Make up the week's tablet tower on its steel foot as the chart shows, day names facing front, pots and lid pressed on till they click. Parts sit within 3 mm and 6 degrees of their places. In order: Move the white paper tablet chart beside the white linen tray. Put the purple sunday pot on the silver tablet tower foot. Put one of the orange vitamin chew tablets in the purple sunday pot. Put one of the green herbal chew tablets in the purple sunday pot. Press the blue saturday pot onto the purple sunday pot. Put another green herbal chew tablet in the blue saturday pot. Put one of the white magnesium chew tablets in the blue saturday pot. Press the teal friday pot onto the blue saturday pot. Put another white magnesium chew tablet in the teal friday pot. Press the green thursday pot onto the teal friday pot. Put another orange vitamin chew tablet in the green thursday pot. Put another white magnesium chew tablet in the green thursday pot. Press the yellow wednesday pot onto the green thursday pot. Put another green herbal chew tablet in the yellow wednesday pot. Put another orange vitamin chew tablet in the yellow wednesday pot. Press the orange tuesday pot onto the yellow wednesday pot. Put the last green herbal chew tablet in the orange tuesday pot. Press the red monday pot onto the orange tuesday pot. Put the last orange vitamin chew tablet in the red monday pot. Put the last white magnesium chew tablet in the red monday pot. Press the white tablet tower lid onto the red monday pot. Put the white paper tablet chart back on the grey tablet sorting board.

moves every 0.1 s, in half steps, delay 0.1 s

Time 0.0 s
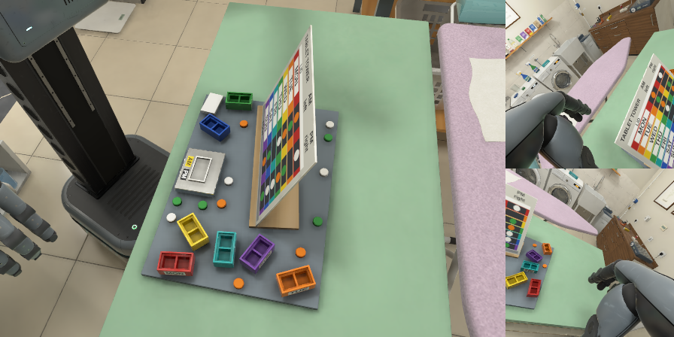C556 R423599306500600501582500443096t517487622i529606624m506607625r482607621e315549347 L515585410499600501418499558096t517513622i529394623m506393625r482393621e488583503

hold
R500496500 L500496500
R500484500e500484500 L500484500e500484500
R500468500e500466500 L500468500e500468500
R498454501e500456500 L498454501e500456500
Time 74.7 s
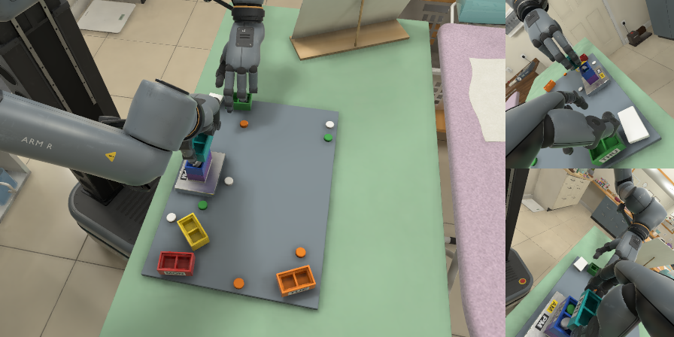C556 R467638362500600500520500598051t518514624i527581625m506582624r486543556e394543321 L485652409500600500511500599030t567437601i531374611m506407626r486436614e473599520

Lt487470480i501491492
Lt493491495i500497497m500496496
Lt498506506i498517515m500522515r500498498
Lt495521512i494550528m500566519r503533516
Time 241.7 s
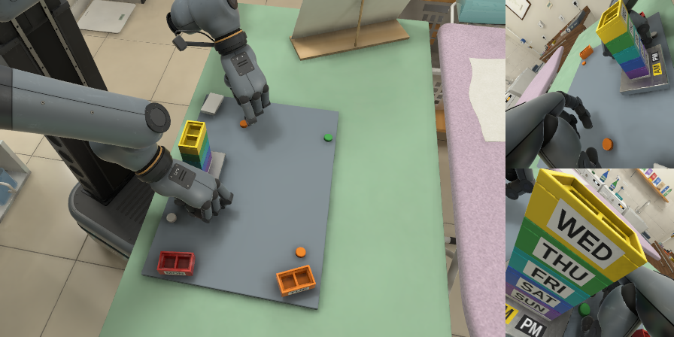C556 R467663342499600496596500472015t517524608i526568609m506544575r487540567e397547321 L489656394508600505453500588015t517476607i526432609m506456575r487459567e468616504

R498444501506500499500
R500462500
R502482499
hold
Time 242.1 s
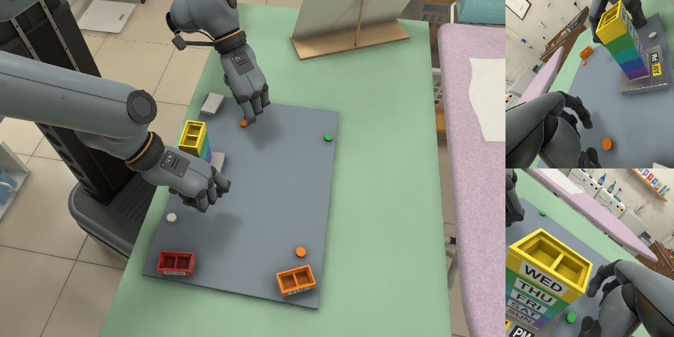C556 R467653342500600500596500471015t517524608i526568609m506544575r487540567e392538321 L488656394508600505453500588015t517476607i526432609m506456575r487459567e468616504

hold
hold
R498516501496500500500
R499534503492500502500
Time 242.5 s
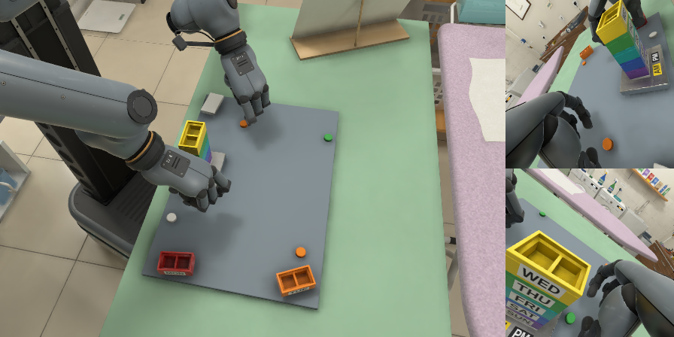C556 R467653342500600500596500471015t517524608i526568609m506544575r487540567e392538321 L488656394508600505453500588015t517476607i526432609m506456575r487459567e468616504

R499550503490500503500e533536504
R501554502489500502500e530538503
R499544503491500501500e523534503
R499530503
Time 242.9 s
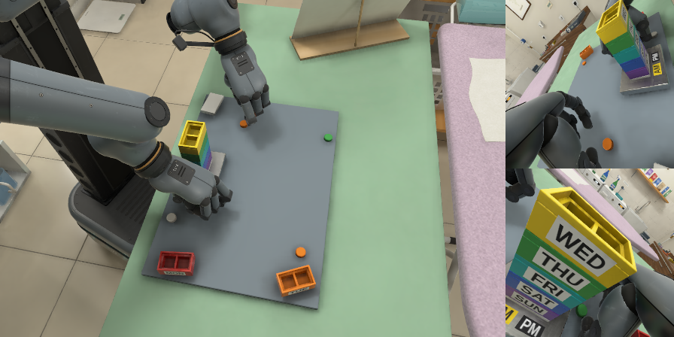C556 R467664342498600493596500472015t517524608i526568609m506544575r487540567e397545321 L489656394508600505453500588015t517476607i526432609m506456575r487459567e468616504

R498518501498500501500
R497514499498500501500
R497510499
hold
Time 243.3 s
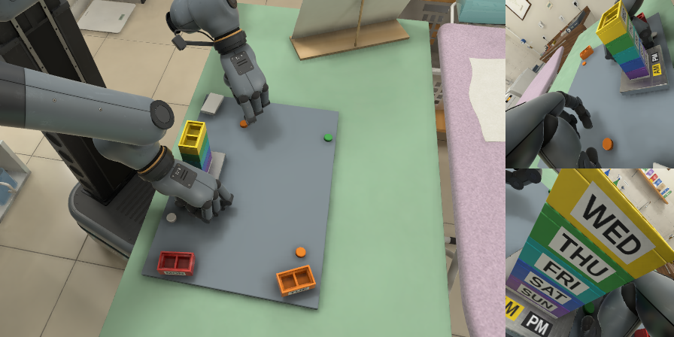C556 R467666343498600491596500471015t517525607i526568608m506544575r487540567e399548322 L488656395508600505453500588015t517476607i526432609m506456575r487459567e468616504

hold
R497494499506500499500
R496476498511500498500i500500501
R500452496512500497500
R499438498511500498500
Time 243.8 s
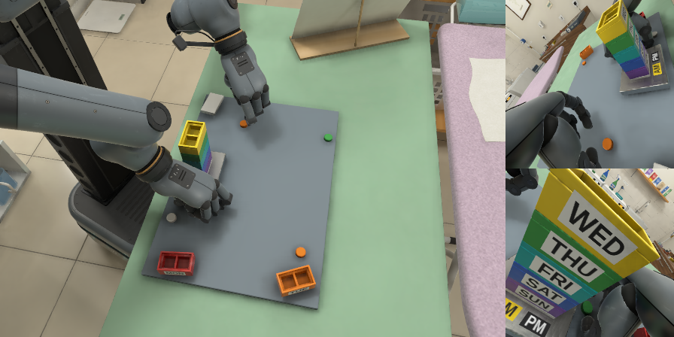C556 R467664342498600495596500471015t517524608i526568609m506544575r487540567e397547321 L489656394508600505453500588015t517476607i526432609m506456575r487459567e468616504

R499444503506500499500
R499462503
R502482499
R502496499
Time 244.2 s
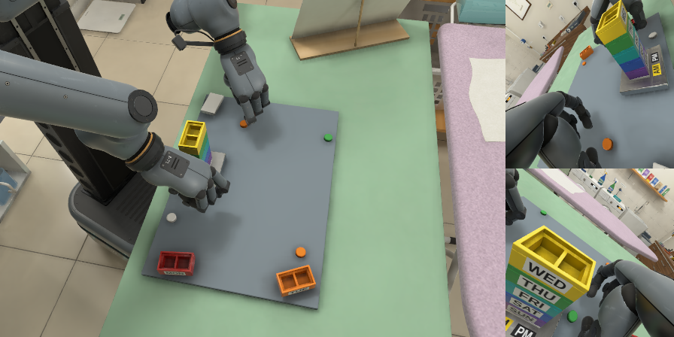C556 R467653342500600500596500471015t517524608i526568609m506544575r487540567e392538321 L488656394508600505453500588015t517476607i526432609m506456575r487459567e468616504

hold
hold
R498516501496500500500
R499534503492500502500
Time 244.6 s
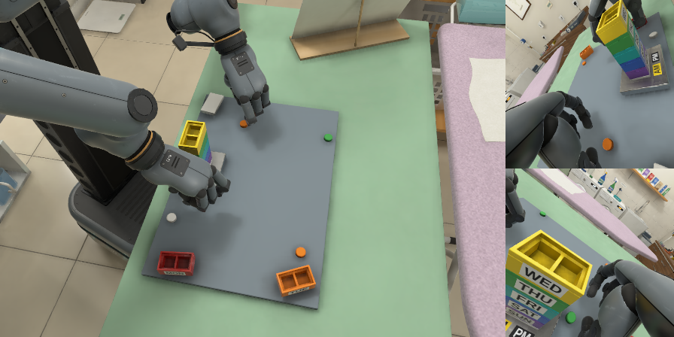C556 R467653342499600500596500471015t517524608i526568609m506544575r487540567e392538321 L488656394508600505453500588015t517476607i526432609m506456575r487459567e468616504

R501550502490500503500
R503554501491500501500
R500544500493500500500
R498528501496500500500
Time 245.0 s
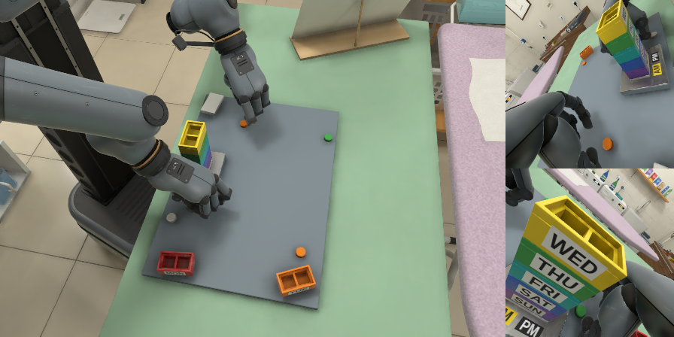C556 R467662342498600494596500471015t517524608i526568609m506544575r487540567e397545321 L489656394508600505453500588015t517476607i526432609m506456575r487459567e468616504

R498518501
R498514501498500501500
R498510501
hold
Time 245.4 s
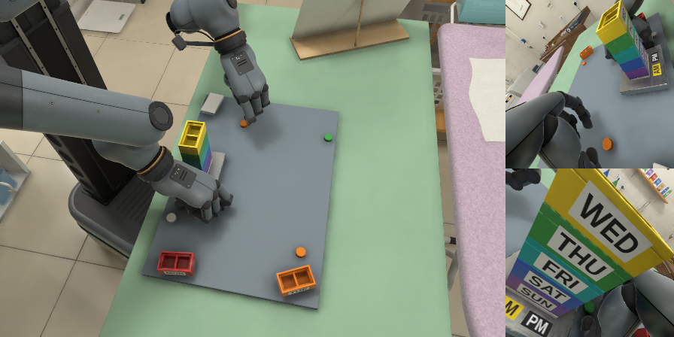C556 R467666342498600491596500471015t517524608i526568609m506544575r487540567e399549321 L488656394508600505453500588015t517476607i526432609m506456575r487459567e468616504

hold
R499494498506500499500
R499476498511500498500i500501501e481476495
R499452498511498496500e478456499
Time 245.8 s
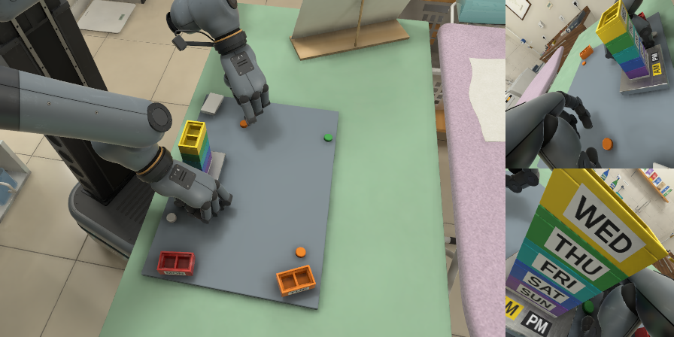C556 R467665342498600494596500471015t517524608i526568609m506544575r487540567e398548321 L488656394508600505453500588015t517476607i526432609m506456575r487459567e468616504

R498438501510498497500e472448500
R498444501506500499500e475458501
R500462500e489470504
R502482499
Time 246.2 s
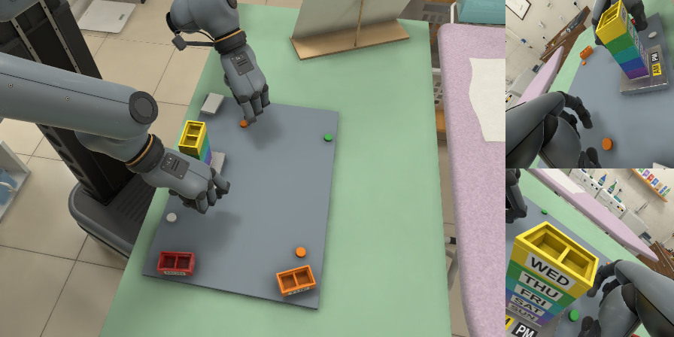C556 R467654342500600500596500472015t517524608i526569609m506544575r487540567e393539321 L488656394508600505453500588015t517476607i526432609m506456575r487459567e468616504

hold
R500500500
hold
R498502501
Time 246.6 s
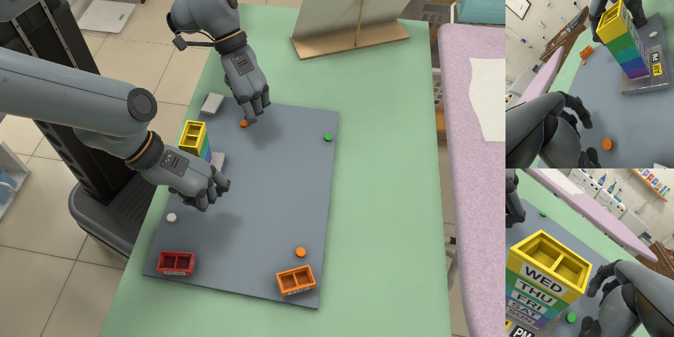C556 R467653342500600500596500472015t517524608i526569609m506544575r487540567e392537321 L489656394508600505453500588015t517476607i526432609m506456575r487459567e468616504

R501516502496500500500
R503534501492500502500
R501548502490500503500
R500554500490500503500
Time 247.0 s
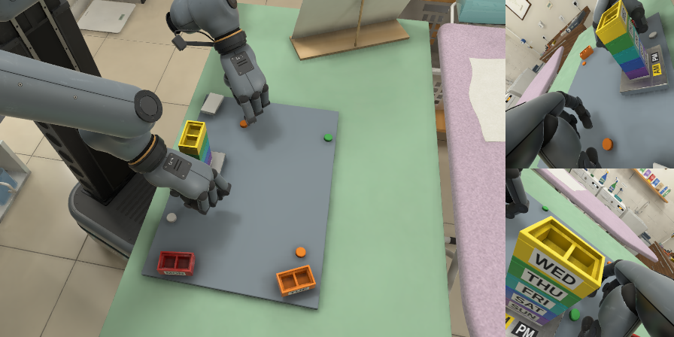C556 R467658342499600496596500472015t517524608i526569609m506544575r487540567e394540321 L488656394508600505453500588015t517476607i526432609m506456575r487459567e468616504

R500544500492500502500
R498528501494500501500
R498518501
R500514500
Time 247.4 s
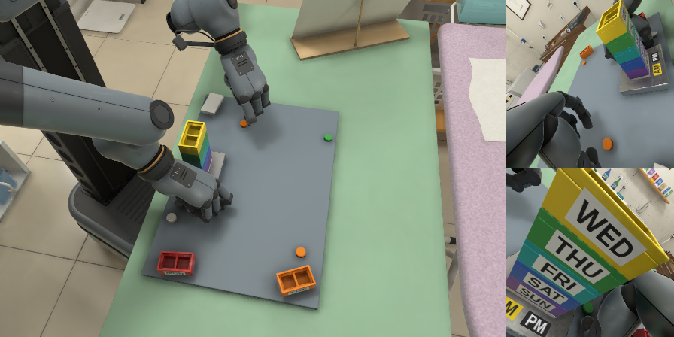C556 R467666342497600491596500472015t517524608i526568609m506544575r487540567e399547322 L488656394508600505453500588015t517476607i526432609m506456575r487459567e468616504

hold
R498508501500500500500
hold
hold
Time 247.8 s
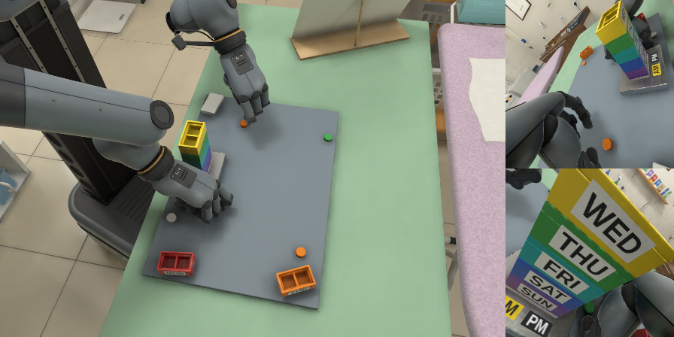C556 R467666342498600491596499472014t517525607i526568608m506544575r487540567e399548322 L488656394508600505453500588015t517476607i526432609m506456575r487459567e468616504

R497494499506500499500
R499476498511500498500
R501450497512500497500
R499436498511500498500
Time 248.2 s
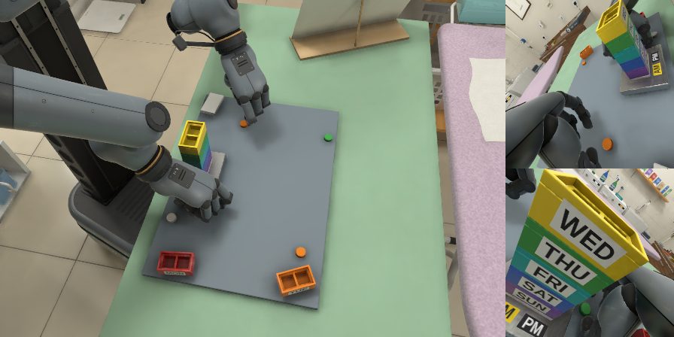C556 R467663342499600496596500472015t517524608i526568609m506544575r487540567e397547321 L489656394508600505453500588015t517476607i526432609m506456575r487459567e468616504

R498446501506500499500
R498464501
R502482499
hold
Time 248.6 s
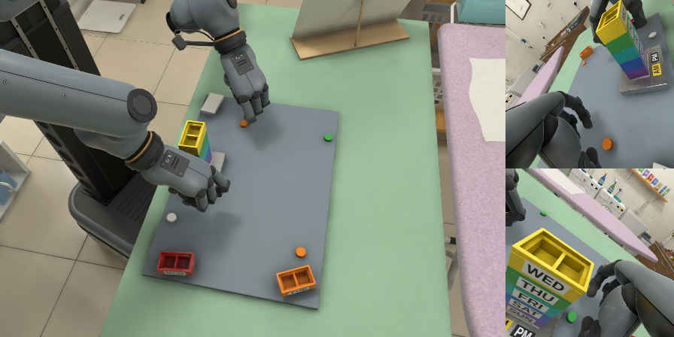C556 R467653342500600500596500472015t517524608i526568609m506544575r487540567e392538321 L488656394508600505453500588015t517476607i526432609m506456575r487459567e468616504

R500500500
hold
hold
hold
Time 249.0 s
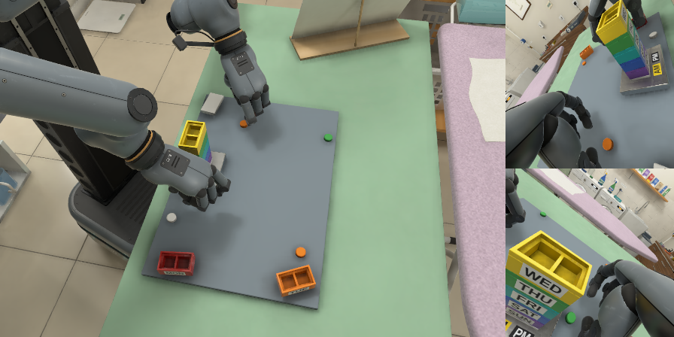C556 R467653342500600500596500472015t517524608i526568609m506544575r487540567e392537321 L488656394508600505453500588015t517476607i526432609m506456575r487459567e468616504

R500518500496500500500e513510502
R501536502492500502500
R499550503492500502500
R499552503492500502500
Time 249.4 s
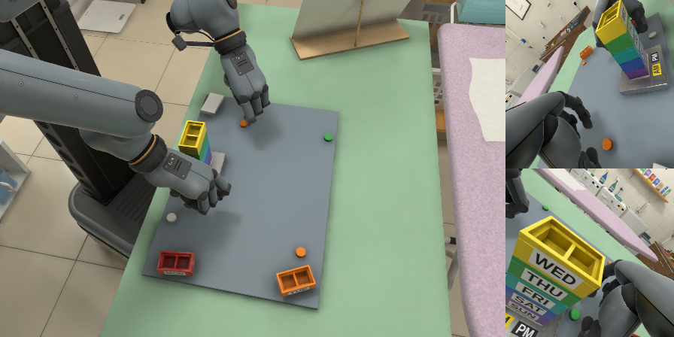C556 R467658342498600496596500472015t517524608i526568609m506544575r487540567e395540322 L488656394508600505453500588015t517476607i526432609m506456575r487459567e468616504

R500542500491500501500
R500530500
R500520500497500499500
R500514500
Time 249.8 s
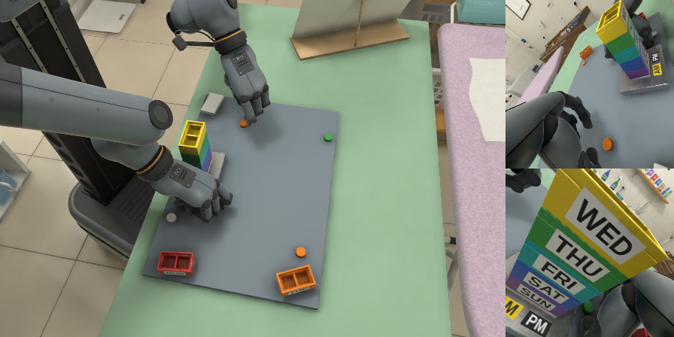C556 R467666342498600492596500472015t517524608i526568609m506544575r487540567e399547322 L488656394508600505453500588015t517476607i526432609m506456575r487459567e468616504

hold
hold
hold
R497494499505500501500i500500501
R497476499512500500500
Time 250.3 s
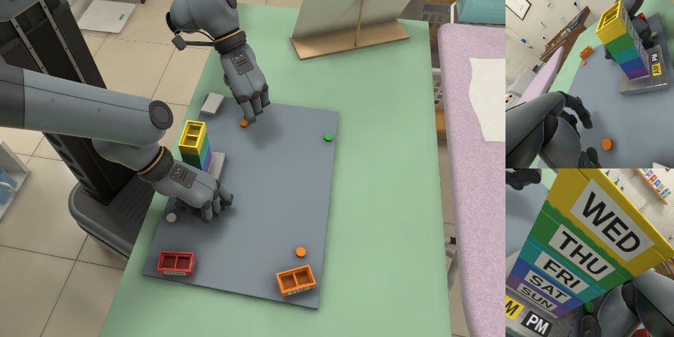C556 R467666342498600491596499472014t517525607i526568608m506544575r487540567e399548322 L488656394508600505453500588015t517476607i526432609m506456575r487459567e468616504

R499452498512500497500
R500436500511500498500
R500444500
R500462500
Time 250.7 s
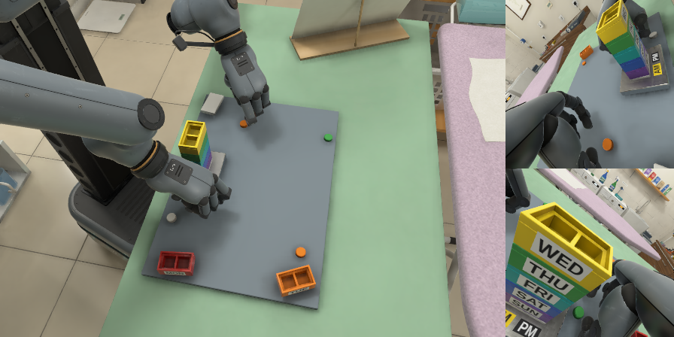C556 R467658342499600499596501472015t517524608i526568609m506544575r487540567e394541321 L488656394508600505453500588015t517476607i526432609m506456575r487459567e468616504

R500484500
R502496499
R500500500
hold
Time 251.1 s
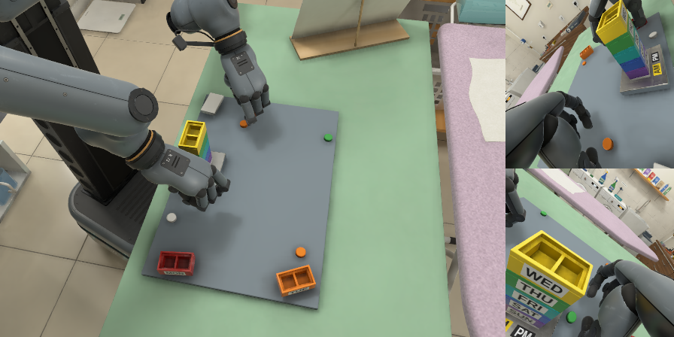C556 R467653342499600500596501472015t517524608i526568609m506544575r487540567e393537322 L489656394508600505453500588015t517476607i526432609m506456575r487459567e468616504

R500502500
R501516502496500500500e513510502
R501534502491500501500e522524501
R500548500491500501500e526536501
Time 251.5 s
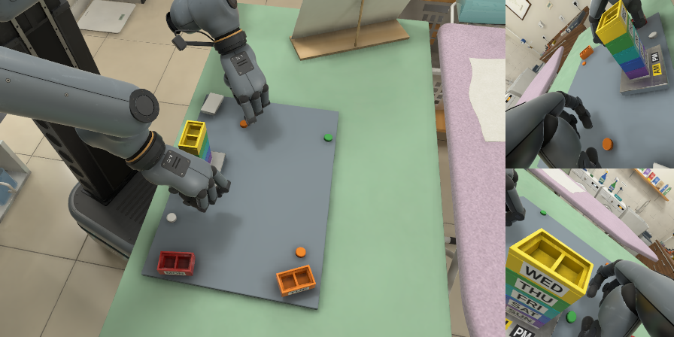C556 R467654342499600499596501472015t517524608i526568609m506544575r487540567e394538322 L488656394508600505453500588015t517476607i526432609m506456575r487459567e468616504

R502552499491500501500e526542501
R500544500492500502500
R499530503494500501500
R500518500
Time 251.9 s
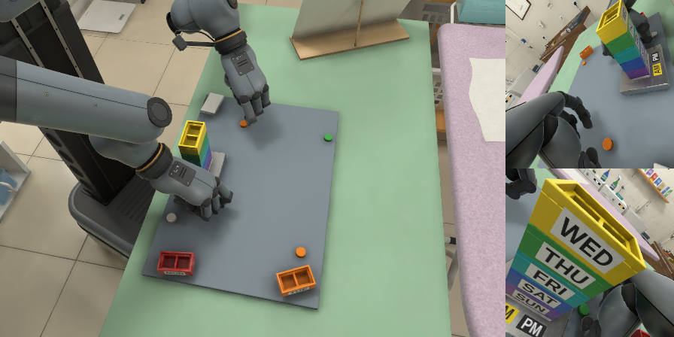C556 R467664342497600492596500472015t517524608i526568609m506544575r487540567e399546322 L489656394508600505453500588015t517476607i526432609m506456575r487459567e468616504

R500514500
hold
hold
hold
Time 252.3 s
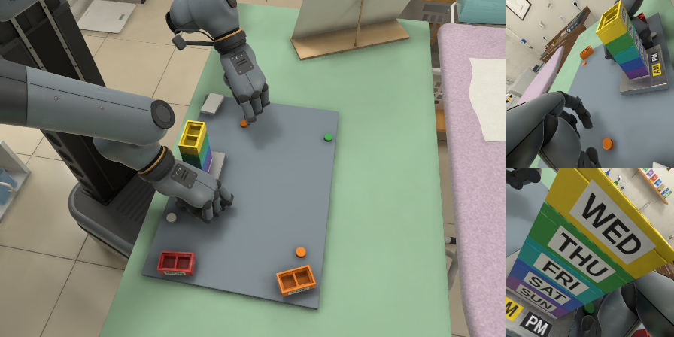C556 R467666342498600491596499472014t517525607i526567608m506544575r487540567e400548322 L488656395508600505453500588015t517476607i526432609m506456575r487459567e468616504

R497492499506500499500i500501501
R496476498511500498500i500502501
R501452497512500497500i500501500
R500436500511500498500
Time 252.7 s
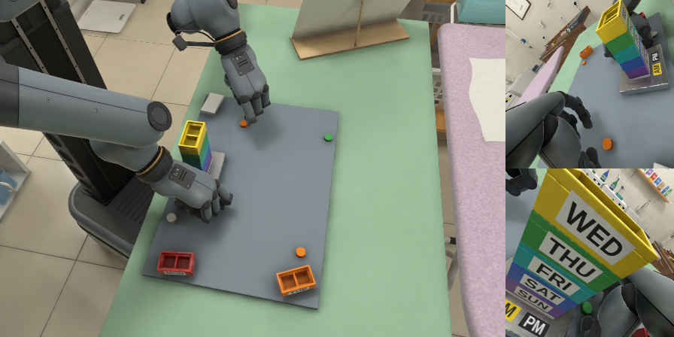C556 R467664342498600495596500472015t517524608i526568609m506544575r487540567e398546321 L489656394508600505453500588015t517476607i526432609m506456575r487459567e468616504

R500444500506500499500i500499500
R500462500
R499484498e487490498
R502496499e494500497
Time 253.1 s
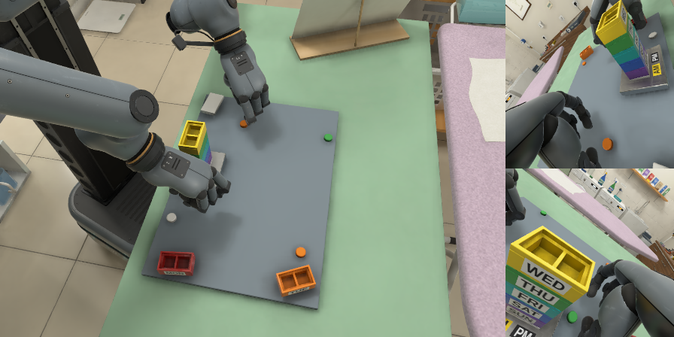C556 R467653342500600500596500471015t517524608i526568609m506544575r487540567e393537322 L488656395508600505453500588015t517476607i526432609m506456575r487459567e468616504

R500500500
hold
hold
hold
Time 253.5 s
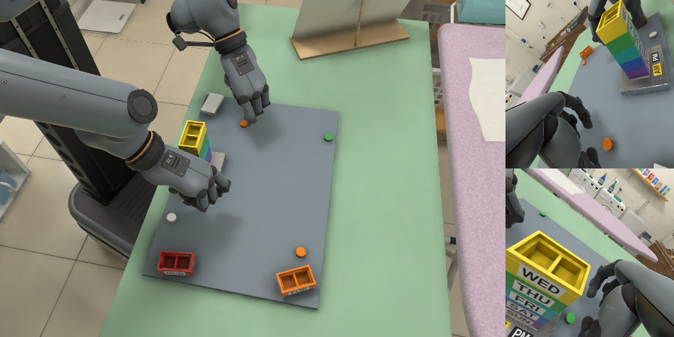C556 R467653342499600500596501472015t517524608i526568609m506544575r487540567e392537321 L488656394508600505453500588015t517476607i526432609m506456575r487459567e468616504

R500518500496500500500
R498536501492500502500
R499548503490500503500
R501552502489500502500
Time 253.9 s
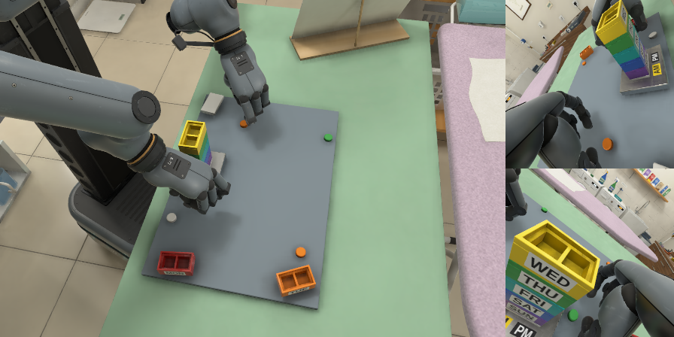C556 R467657342499600497596501472015t517524608i526568609m506544575r487540567e394540321 L488656394508600505453500588015t517476607i526432609m506456575r487459567e468616504

R499544503
R499530503496500500500
R498520501
R498514501
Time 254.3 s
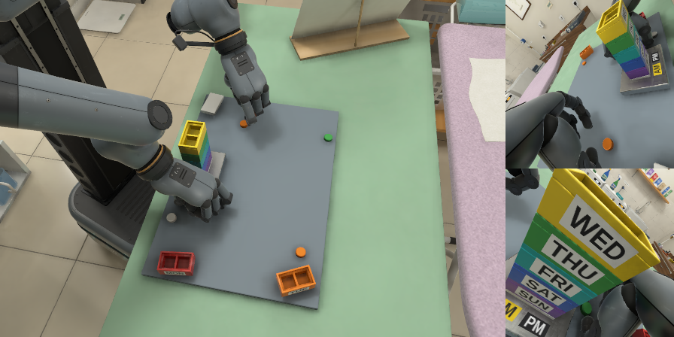C556 R467666342497600492596500472015t517524608i526568609m506544575r487540567e398548321 L488656394508600505453500588015t517476607i526432609m506456575r487459567e468616504

Ri500501500
hold
hold
R499492498504500500500i500501501
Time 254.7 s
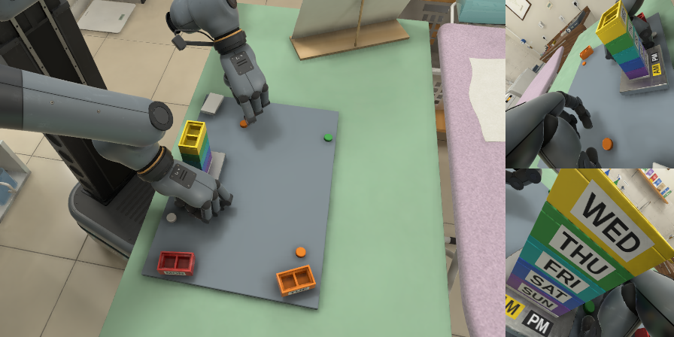C556 R467667343498600491596500471014t517525607i526568608m506544575r487540567e399549321 L488656394508600505453500588015t517476607i526432609m506456575r487459567e468616504

R499474498511500498500
R501452497511500496500
R497438499510500497500
R498444501
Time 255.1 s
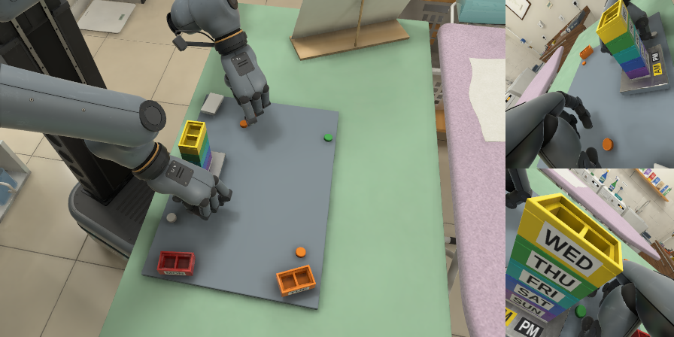C556 R467660342500600498596500471015t517524608i526569609m506544575r487540567e395545320 L489656394508600505453500588015t517476607i526432609m506456575r487459567e468616504

R501462502
R501484502
R502496499
hold
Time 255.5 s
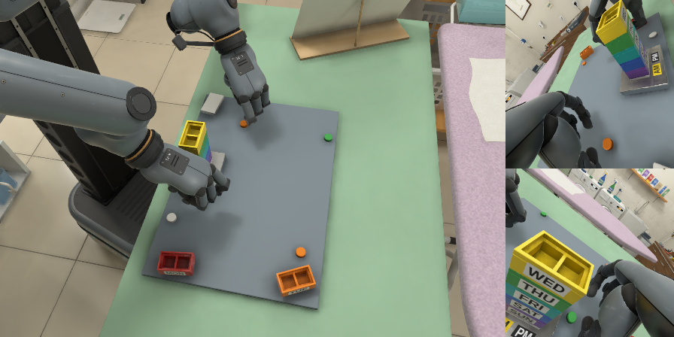C556 R467653343500600499596500472015t517524608i526569609m506544575r487540567e391538321 L488656394508600505453500588015t517476607i526432609m506456575r487459567e468616504

hold
R500516500498500501500e514506504
R501534502494500501500
R501548502490500503500
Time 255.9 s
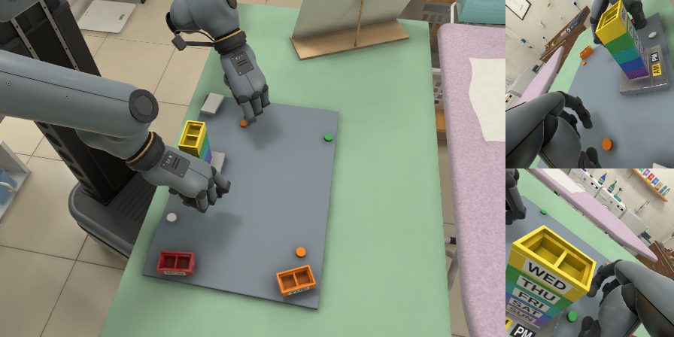C556 R467655342499600498596500472015t517524608i526569609m506544575r487540567e393539321 L488656394508600505453500588015t517476607i526432609m506456575r487459567e468616504

R502552499490500503500
R500544500492500502500
R498530501
R498518501497500499500
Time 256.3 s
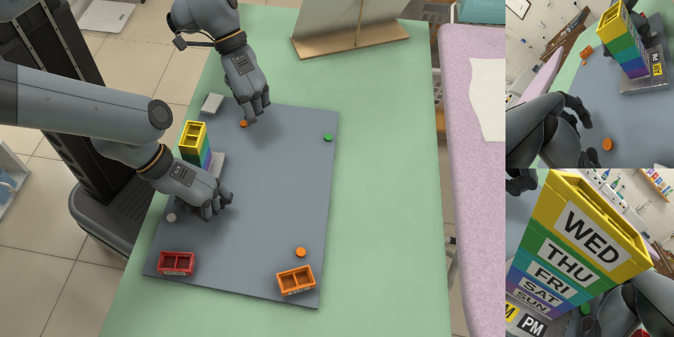C556 R467665342497600492596501472015t517524608i526569609m506544575r487540567e398546322 L489656394508600505453500588015t517476607i526432609m506456575r487459567e468616504

R500514500
hold
Ri500500501
hold
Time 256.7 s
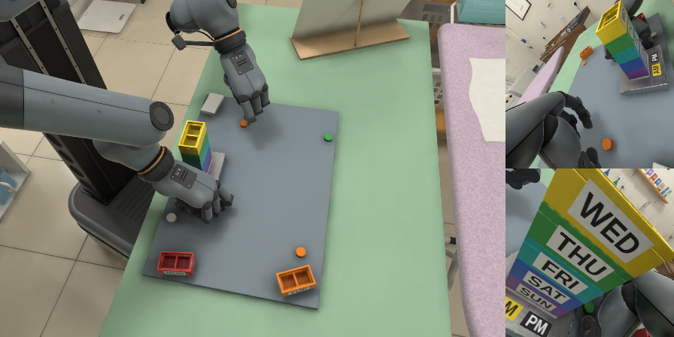C556 R467666342498600491596500471014t517525607i526568608m506544575r487540567e399549322 L488656394508600505453500588015t517476607i526432609m506456575r487459567e468616504

hold
R497492499504500500500
R497474499511500498500
R499452498511500496500
R499438498510500497500
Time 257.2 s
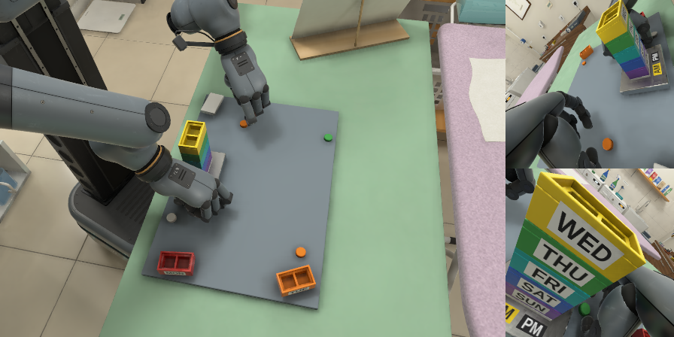C556 R467663342499600496596500471015t517524608i526568609m506544575r487540567e397547321 L489656394508600505453500588015t517476607i526432609m506456575r487459567e468616504

R500444500
R501462502
R500484500
hold
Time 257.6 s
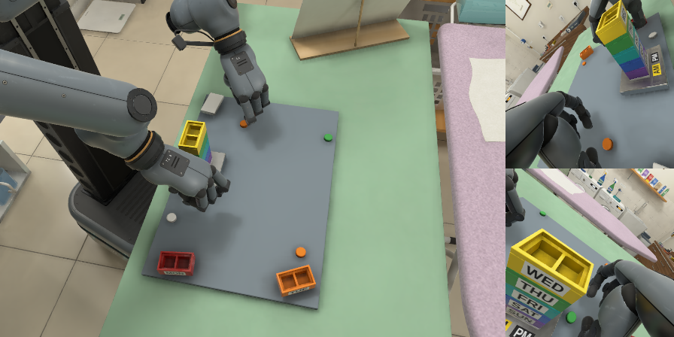C556 R467653342500600499596500471015t517524608i526568609m506544575r487540567e392539321 L488656394508600505453500588015t517476607i526432609m506456575r487459567e468616504

hold
hold
R499516503498500501500
R499534503494500501500e525520504
